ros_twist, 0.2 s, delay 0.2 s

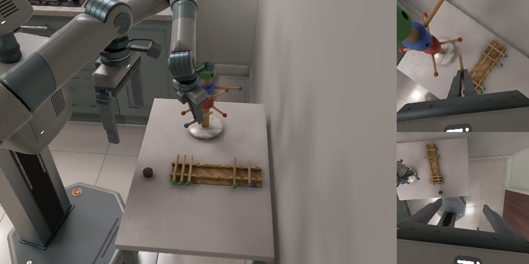R 498 -156 482, 0 0 -100, 0 -100 0, 128. L 566 202 195, 14 19 -97, 83 -56 1, 8. Base. Camera 861 -749 1082, -22 69 -69, 95 30 0

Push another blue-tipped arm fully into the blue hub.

right_twist: {linear: {x: 0.000, y: 0.000, z: 0.000}, angular: {x: 0.00, y: 0.00, z: 0.00}}
right_gripper: {position: 0.128}
left_twist: {linear: {x: -0.137, y: 0.096, z: 0.056}, angular: {x: -0.03, y: -0.01, z: -0.73}}
left_gripper: {position: 0.000}
cmd_vel: {linear: {x: 0.000, y: 0.000}, angular: {z: 0.00}}
